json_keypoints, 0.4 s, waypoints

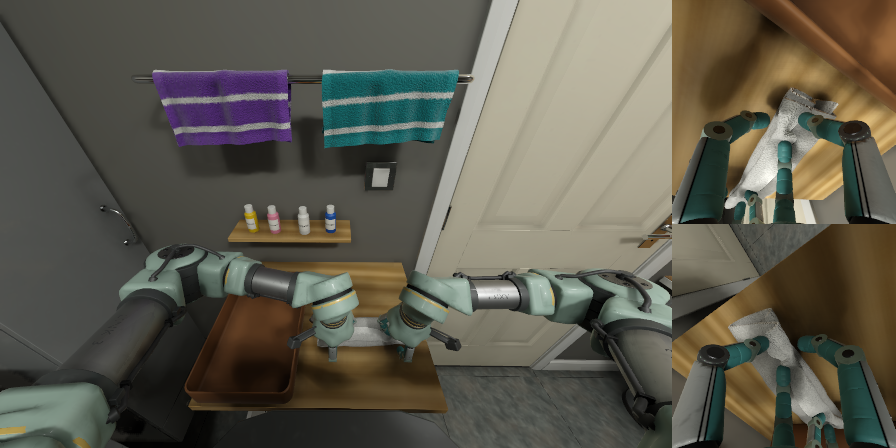R 410 -158 42, 21 0 -98, -48 87 -10, 37, tips 0 -28 147, 23 13 147, -22 12 146. L 411 6 41, 21 0 -98, 50 86 11, 36, tips 0 27 146, 23 -13 146, -21 -11 146. Base. Head 0 35. Camera 114 -1 599, 82 0 -58, 0 -100 0
{"right": {"points": [384.8, -158.3, 159.1, 423.8, -183.2, 44.8, 396.6, -133.3, 38.9], "thumb": [0.0, -27.9, 146.6], "index": [23.3, 13.2, 146.7], "middle": [-22.1, 11.8, 146.3]}, "left": {"points": [386.0, 5.9, 158.6, 425.4, 29.7, 44.3, 397.1, -18.4, 38.3], "thumb": [0.0, 27.2, 146.2], "index": [23.1, -13.5, 146.3], "middle": [-21.4, -11.2, 145.8]}, "base": [0.0, 0.0, 0.000], "head": [0.000, 0.610]}

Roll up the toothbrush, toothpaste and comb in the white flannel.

{"right": {"points": [381.5, -157.2, 158.2, 409.7, -165.7, 41.5, 400.1, -148.2, 39.6], "thumb": [0.0, -12.5, 141.5], "index": [4.4, 2.4, 138.8], "middle": [-2.9, 1.4, 138.1]}, "left": {"points": [382.3, 4.8, 158.6, 411.5, 13.1, 42.1, 401.4, -4.0, 40.1], "thumb": [0.0, 13.4, 140.9], "index": [4.9, -2.2, 138.5], "middle": [-3.4, -1.9, 137.7]}, "base": [0.1, 0.0, 0.000], "head": [-0.002, 0.610]}
